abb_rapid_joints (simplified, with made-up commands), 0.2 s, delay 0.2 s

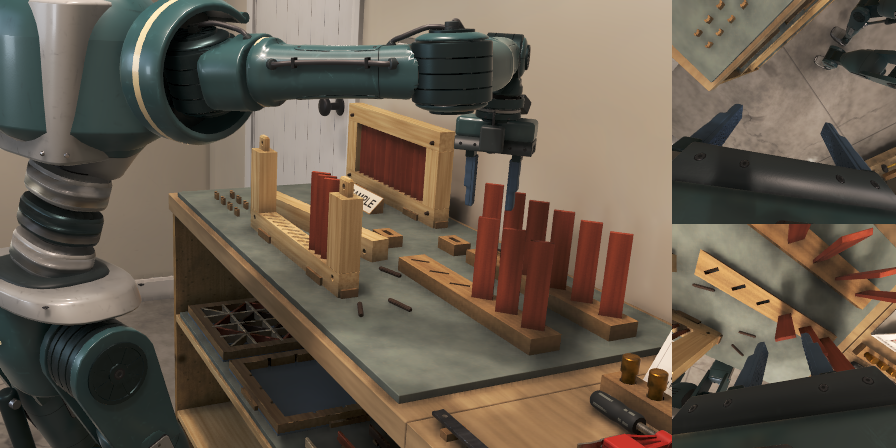R joints 106 74 -106 99 -85 89 2, 434 -416 192, 0 0 -100, 37 -93 0, 48. L joints 126 84 -107 123 -76 104 -34, 330 362 272, 0 0 -100, -96 -27 0, 110. Torso joints 461. Base. Camera -611 -1037 484, 72 64 -27, 67 -74 4
T_ROB_R: MoveAbsJ [106.4,73.7,-105.6,98.6,-85.5,89.5,2.5], v10, fine, tool0;
T_ROB_R: g_MoveTo 47.8;
T_ROB_L: MoveAbsJ [126.3,83.8,-107.0,122.8,-76.1,103.8,-34.2], v10, fine, tool0;
T_ROB_L: g_MoveTo 110.0;
Set_torso [461.3];
Set_base [0.0,0.0,0.0];

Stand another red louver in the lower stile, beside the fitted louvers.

T_ROB_R: MoveAbsJ [106.0,73.9,-105.7,98.4,-85.9,89.0,2.2], v10, fine, tool0;
